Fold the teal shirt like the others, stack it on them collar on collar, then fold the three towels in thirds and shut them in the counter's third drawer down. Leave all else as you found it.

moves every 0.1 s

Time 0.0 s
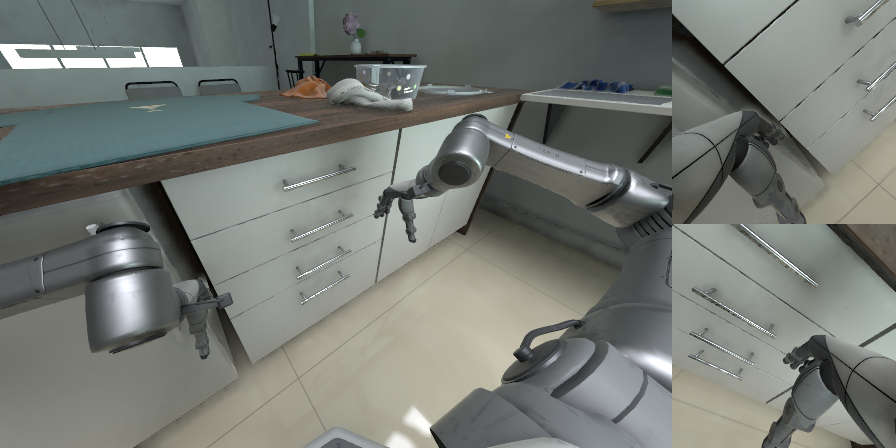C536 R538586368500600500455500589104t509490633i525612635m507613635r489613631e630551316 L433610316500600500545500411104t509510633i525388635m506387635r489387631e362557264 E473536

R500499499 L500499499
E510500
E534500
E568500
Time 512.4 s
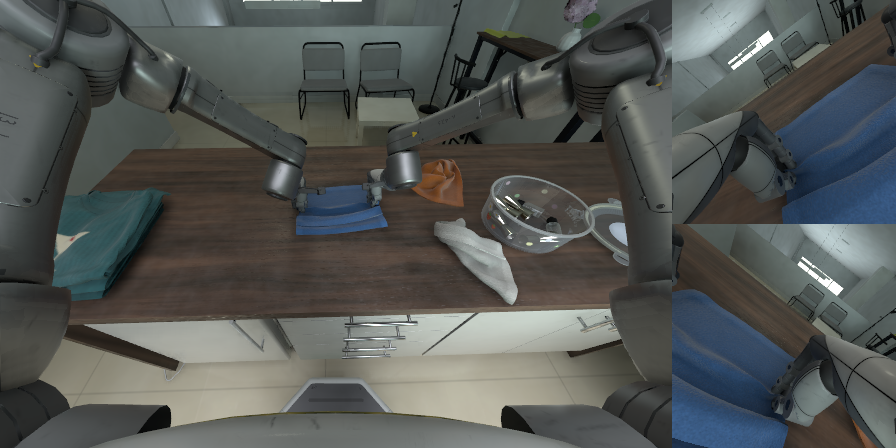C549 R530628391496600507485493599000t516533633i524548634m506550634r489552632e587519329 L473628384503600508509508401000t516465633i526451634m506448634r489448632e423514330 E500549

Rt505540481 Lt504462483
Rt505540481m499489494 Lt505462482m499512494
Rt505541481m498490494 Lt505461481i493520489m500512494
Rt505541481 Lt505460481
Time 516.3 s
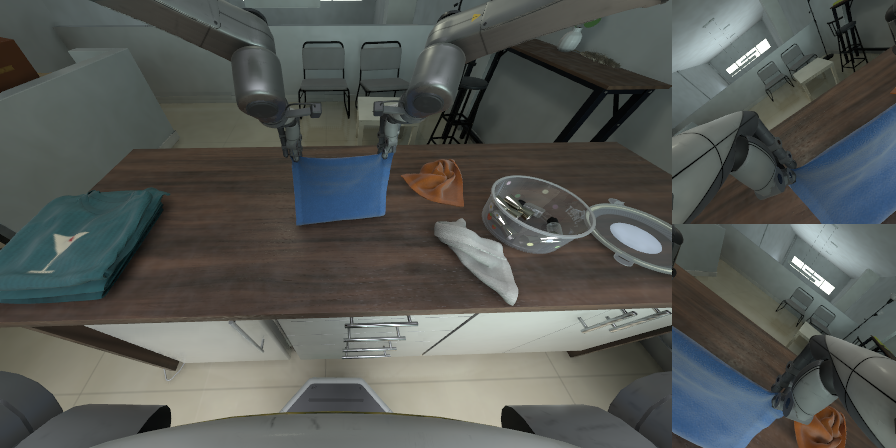C549 R532579387496600508491492599000t516535634i525550634m505550635r489551632e596489308 L475579383503600508503508400000t516464633i525450634m505449635r489448632e413485310 E500549

R502476495500502500500t505540480 L501476498500502500500t505460480
R502476494t505540480 L501476497t505460480
R501476494500502500500t505540480 L502476497500502500500t505460480
R502476494t505540480 L502476498t505460480
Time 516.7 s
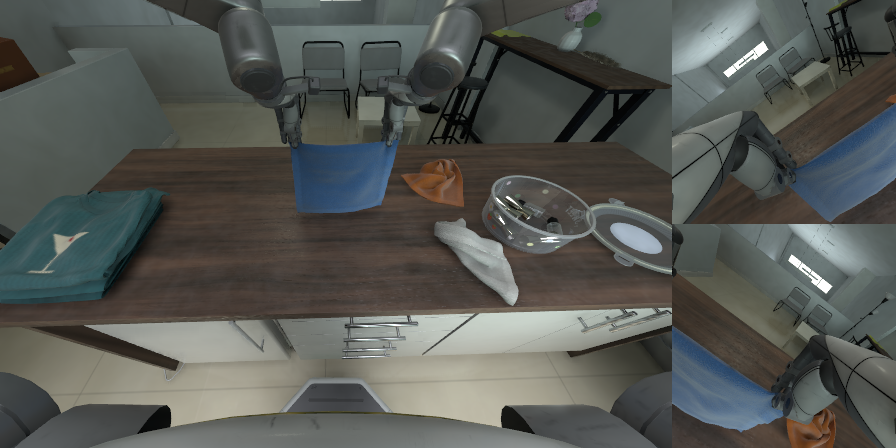C549 R533570385496600508493492599000t516535634i525550634m505550635r489551632e598485304 L475569382503600508501508400000t516464633i525450634m505449635r489448632e411482306 E500549

R501480495500501500500t505540480 L501481498500501500500t505460480
Rt505540480 L500490498t505460480
R500497499t505540480 Lt505460480
Rt505540480 Lt505460480
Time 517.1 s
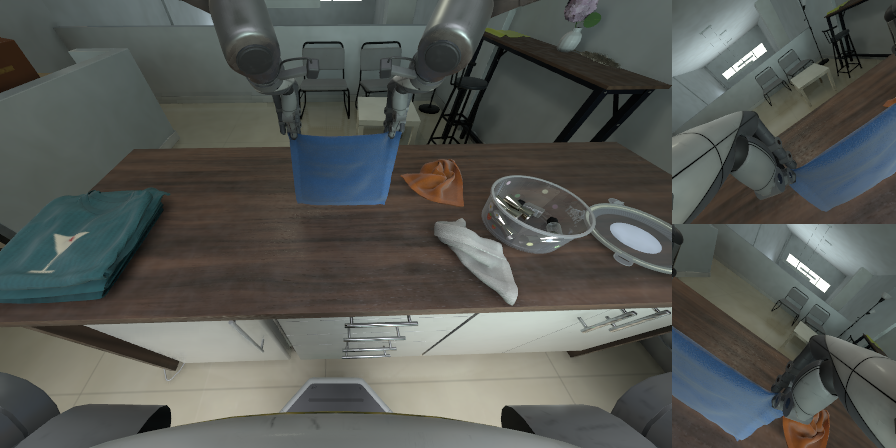C549 R533565384496600508494492599000t516535634i525550634m505550635r489551632e599484302 L475564382503600508500508400000t516464633i525450634m505449635r489448632e409481305 E500549

Rt505540480 Lt505460480
Rt505540480 Lt505460480
Rt505540480 Lt505460480
Rt505540480 Lt505460480
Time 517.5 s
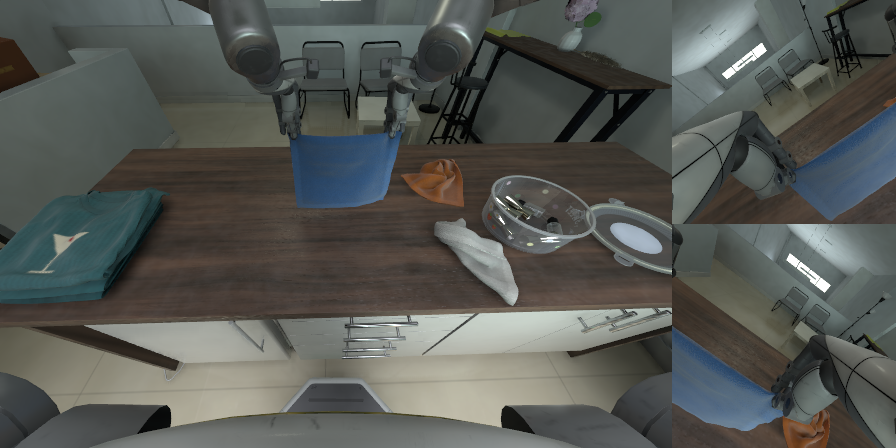C549 R534565384496600508494492599000t516535634i525550634m505550635r489551632e599484302 L475565382503600508500508400000t516464633i525450634m505449635r489448632e409481304 E500549

Rt505540480 L500499499t505460480
Rt505540480 Lt505460480
Rt505540480 Lt505460480
Rt505540480 Lt505460480
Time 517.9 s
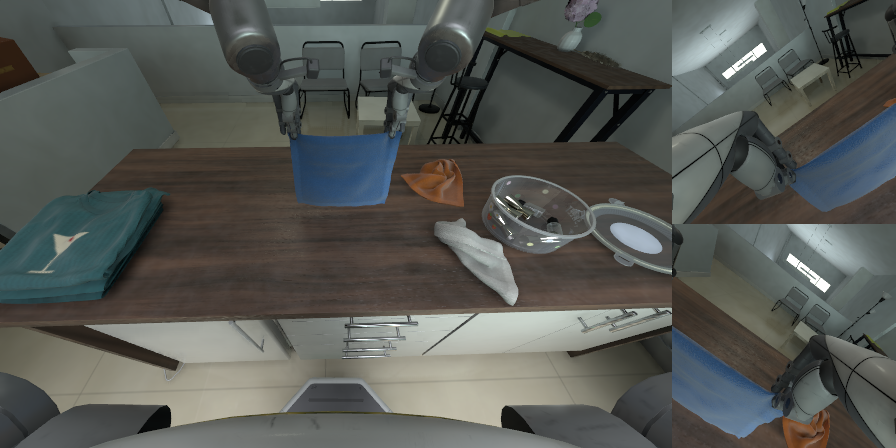C549 R534565384496600508494492599000t516535634i525550634m505550635r489551632e599484302 L475565382503600508500508400000t516463633i525450634m505449635r489448632e409481304 E500549

Rt505540480 Lt505460480
Rt505540480 Lt505460480
Rt505540480 Lt505460480
Rt505540480 Lt505460480
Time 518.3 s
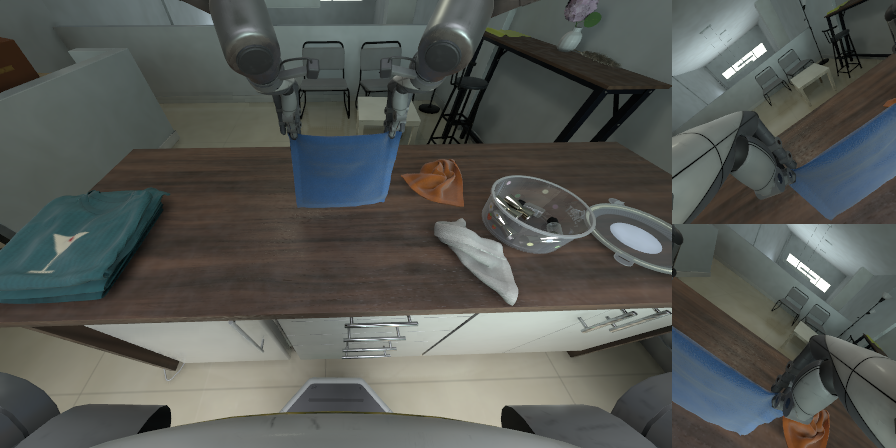C549 R534565384496600508494492599000t516535634i525550634m505550635r489551632e599484302 L475565382503600508500508400000t516463633i525450634m505449635r489448632e409481304 E500549

Rt505540480 Lt505460480
Rt505540480 Lt505460480
Rt505540480 Lt505460480
Rt505540480 Lt505460480
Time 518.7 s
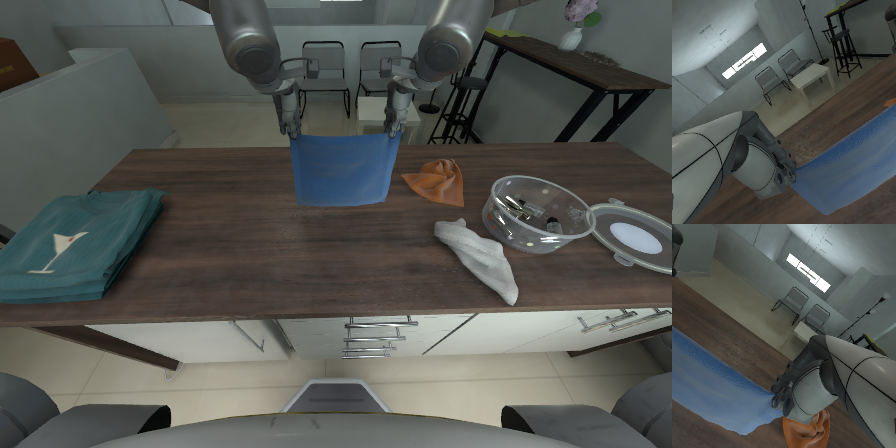C549 R534565384496600508494492599000t516535634i525550634m505550635r489551632e599484302 L475565382503600508500508400000t516463633i525450634m505449635r489448632e409481304 E500549

Rt505540480 Lt505460480
Rt505540480 Lt505460480
Rt505540480 Lt505460480
Rt505540480 Lt505460480
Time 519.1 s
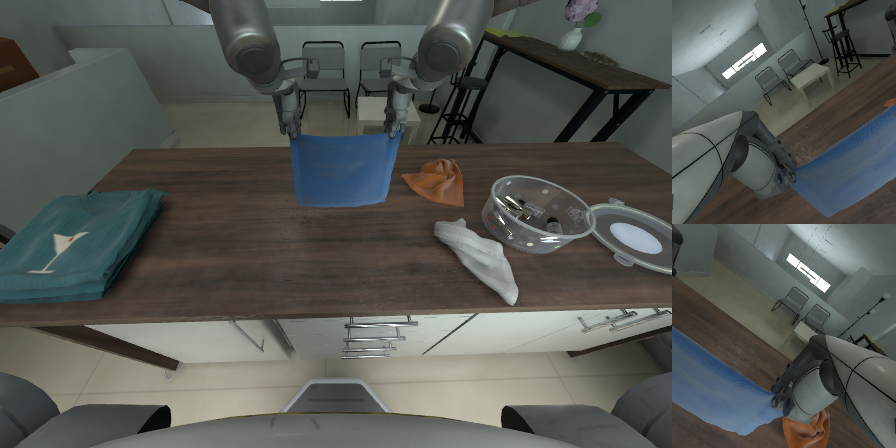C549 R534565384496600508494492599000t516535634i525550634m505550635r489551632e599484302 L475565382503600508500508400000t516463633i525450634m505449635r489448632e409481304 E500549

Rt505540480 Lt505460480
Rt505540480 Lt505460480
Rt505540480 Lt505460480
Rt505540480 Lt505460480
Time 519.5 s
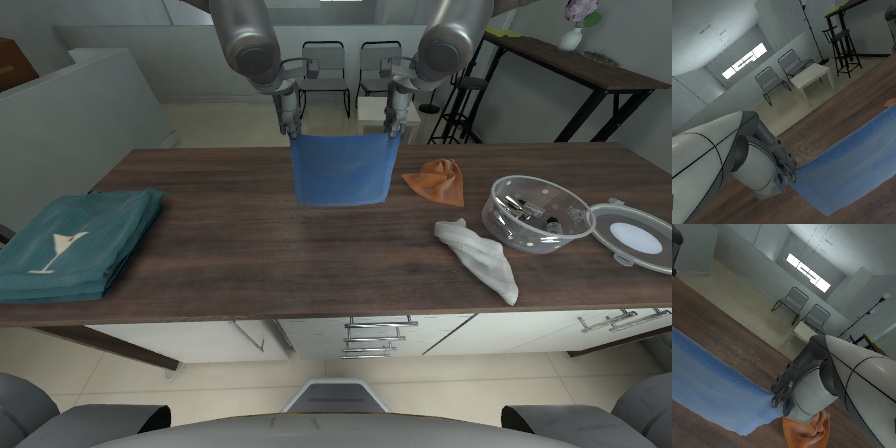C549 R534565384496600508494492599000t516535634i525550634m505550635r489551632e599484302 L475565382503600508500508400000t516463633i525450634m505449635r489448632e409481304 E500549

Rt505540480 Lt505460480
Rt505540480 Lt505460480
Rt505540480 Lt505460480
Rt505540480 Lt505461480
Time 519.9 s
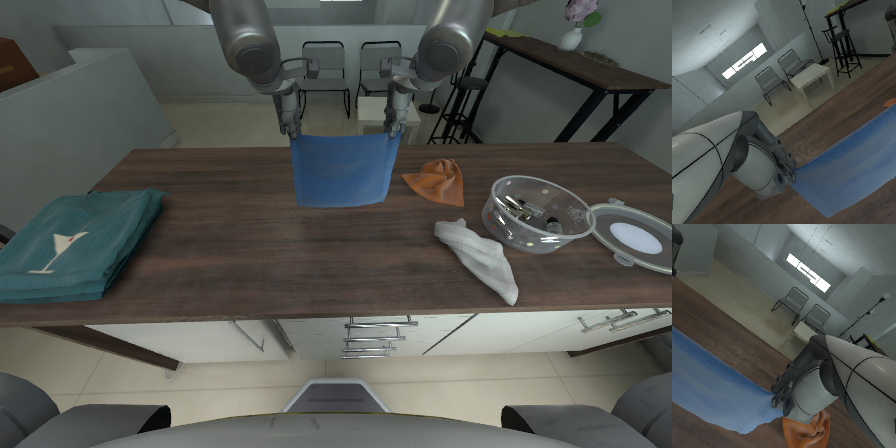C549 R534565384496600508494492599000t516535634i525550634m505550635r489551632e599484302 L475565382503600508500508400000t516463633i525450634m505449635r489448632e409481304 E500549

Rt505540480 Lt505461480
Rt505540480 Lt505460480
Rt505540480 Lt505460480
Rt505540480 Lt505460480
Rt505540480 Lt505460480
Rt505540480 Lt505460480
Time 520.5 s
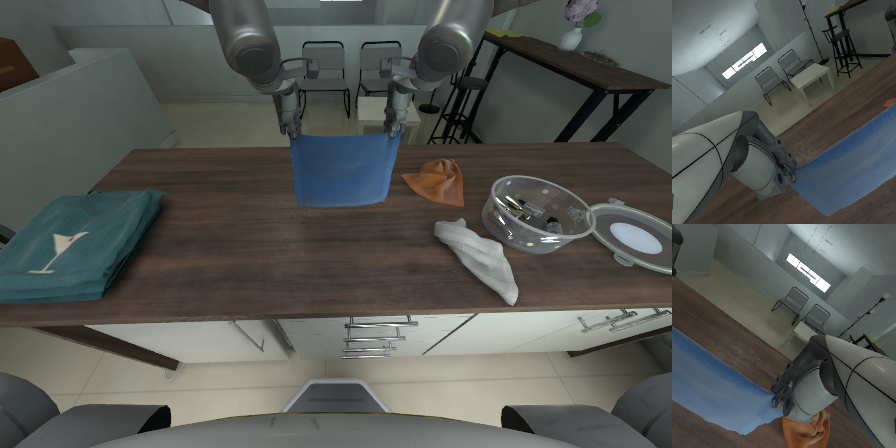C549 R534565384496600508494492599000t516535634i525550634m505550635r489551632e599484302 L475565382503600508500508400000t516463633i525450634m505449635r489448632e409481304 E500549

Rt505540480 Lt505460480
Rt505540480 Lt505461480
Rt505540480 Lt505461480
R500503497t505540480 L500502498t505460480
R500508496t505540480 L500505496t505460480
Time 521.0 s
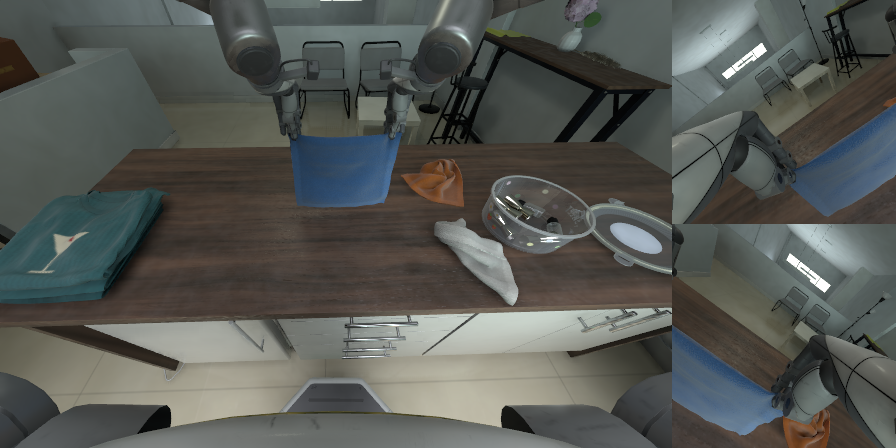C549 R534566384496600508494492599000t516535634i525550634m505550635r489551632e599484302 L476565382503600508500508400000t516463633i525450634m505449635r489448632e409481305 E500549

R500512495t505540480 L500507495t505460480
R499512495t505540480e494501505 L500507494t505460480
R499511491t505540480 L500508491t505461480
R500509487t505540480 L500508487t505461480
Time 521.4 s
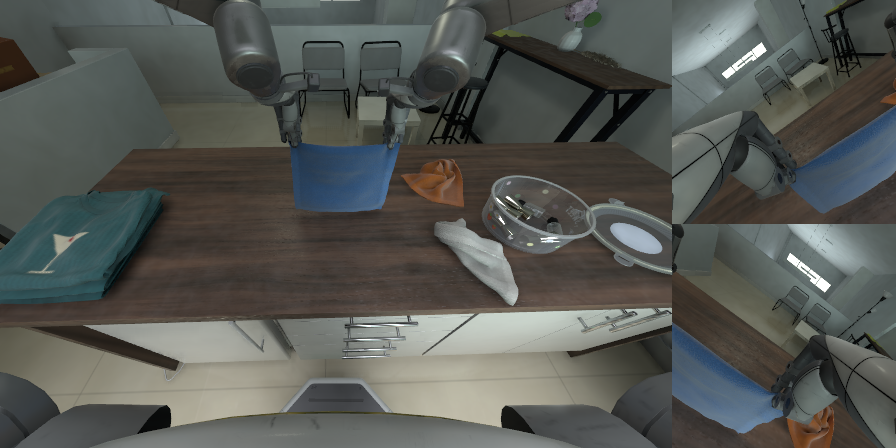C549 R534571381496600508494492599000t516535634i525550634m505550635r489551632e598484302 L476569379503600508500508400000t516463633i525450634m505449635r489448632e410481305 E500549

R501507484t505540480 L500507484t505460480e503498499
R501507483t505540480 L501507483t505460480e503497498
R500508483t505540480 L501508484t505460480e503498500
R500509484499500499500t505540480 L500509484t505461480e502500501
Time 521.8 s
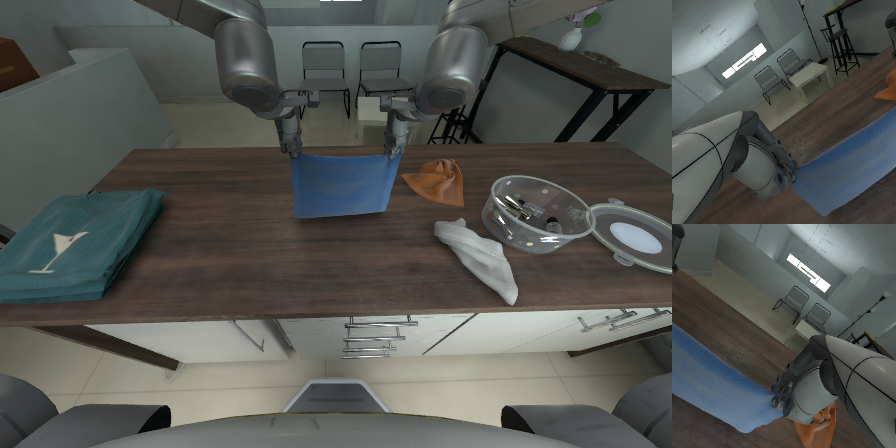C549 R534575375496600508494492599000t516535634i525550634m505550635r489551632e599483301 L476573373503600509500509400000t516463633i525450634m505449635r489448632e410479304 E500549

R500511483t505540480 L500511483t505461480e502500501
R500514481t505540480 L500514481t505460480e504501502
R501516479t505540480 L501516479t505460480e505501503
R501516479t505540480 L501517479t505460480e505502505
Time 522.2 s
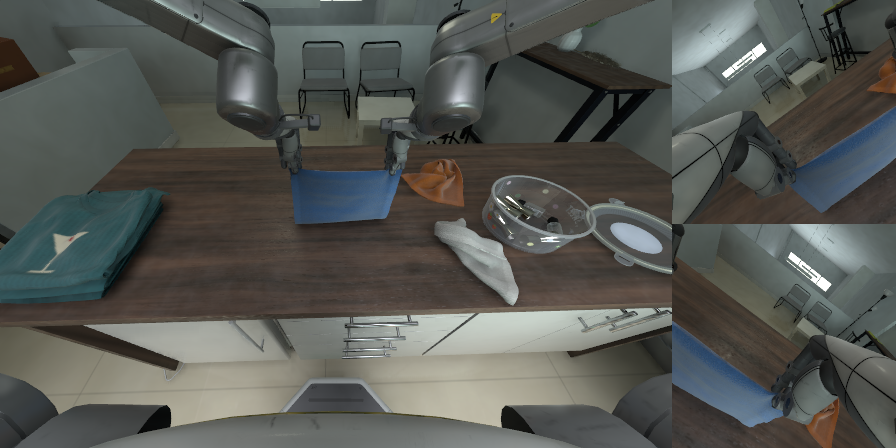C549 R534581367497600508494492600000t516535634i525550634m505550635r489551632e599482301 L476579365503600509500509400000t516463633i525450634m505449635r489448632e411479303 E500549

R501517479t505540480 L501517479499500500500t505461480e505502506
R500517480t505540480 L500517479t505461480
R500517480t505540480 L500517480t505460480
R500516481t505540480 L500516481t505460480
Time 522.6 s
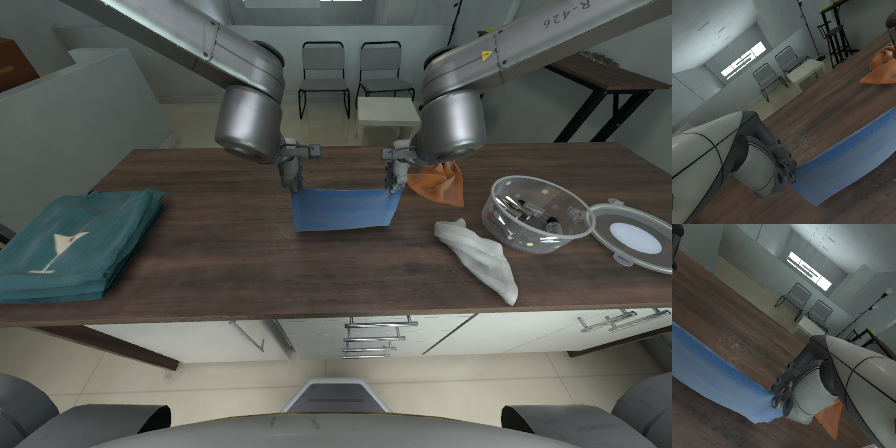C549 R534589359497600508494492600000t516535634i525550634m505550635r489551632e599484302 L476587357503600508500508400000t516463633i525450634m505449635r489448632e413480305 E500549

R500516481t505540480 L501516481t505460480
R500516481t505540480 L501516481t505461480
R500516481t505540480 L501516481t505461480
R500516481t505540480 L500516482t505460480
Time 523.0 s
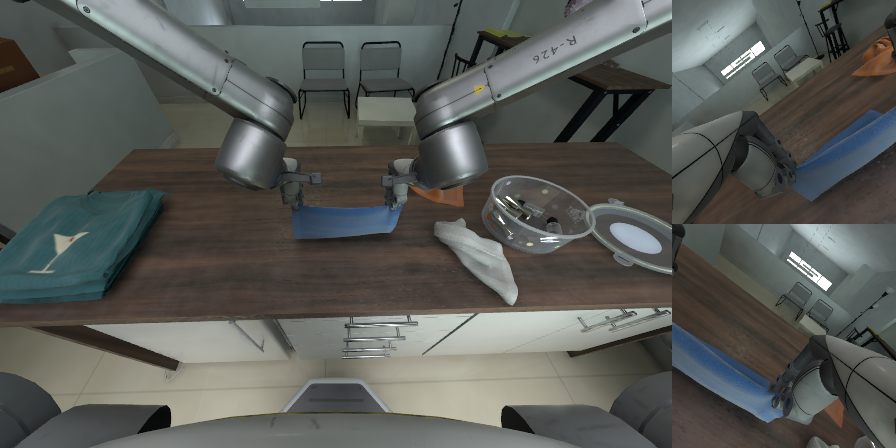C549 R534595352497600508494492600000t516535634i525550634m505550635r489551632e599487305 L477593351503600508500508400000t516463633i525450634m505449635r489448632e415482309 E500549

R500512486t505540480e497506507 L500511486t505460480
Rt505540480e497502503 L500505493t505460480
Rt505540480 Lt505461480
Rt505540480 Lt505461480
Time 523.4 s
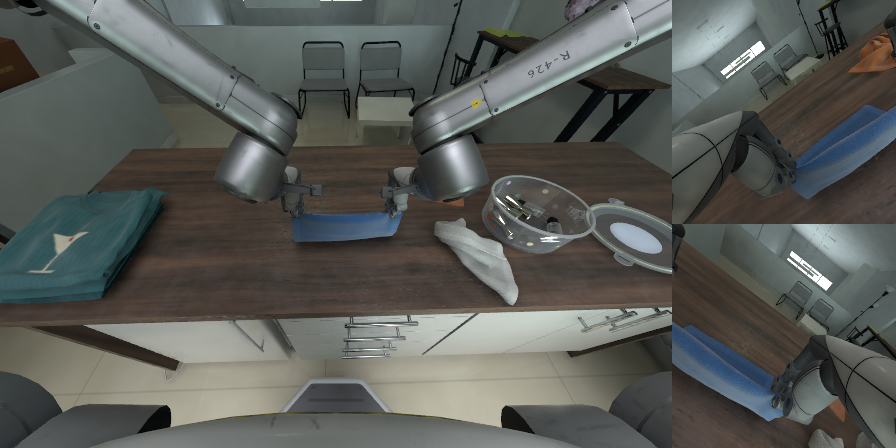C549 R534598349497600507494492600000t516535634i525550634m505550635r489551632e598488307 L477596347503600508500508400000t516463633i525450634m505449635r489448632e417484311 E500549

Rt505540480 Lt505460480
R500499499t505540480 Lt505460480
Rt505540480 Lt505460480
Rt505540480 L499499500t505461480
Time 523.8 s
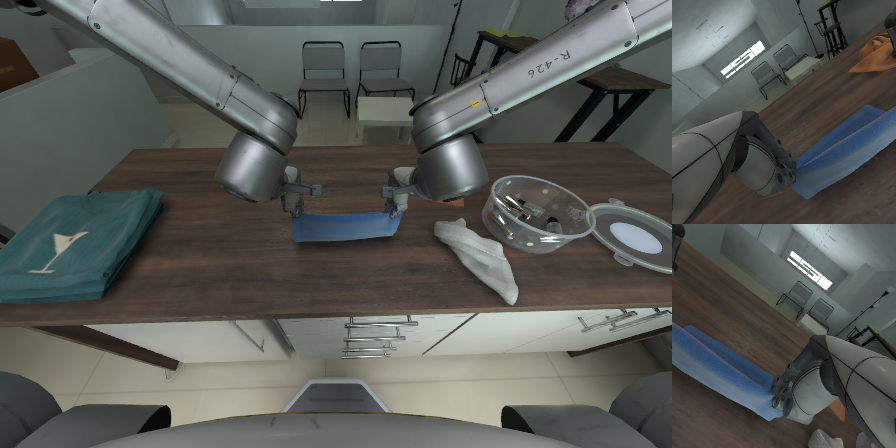C549 R534598349497600507494493600000t516535634i525550634m505550635r489551632e598488307 L477596347503600508500508400000t516463633i525450634m505449635r489448632e417484311 E500549

Rt505540480 Lt505461480
R500500500t505540480 Lt505460480
Rt505540480 Lt505460480
R500499499t505540480 L500500499t505461480
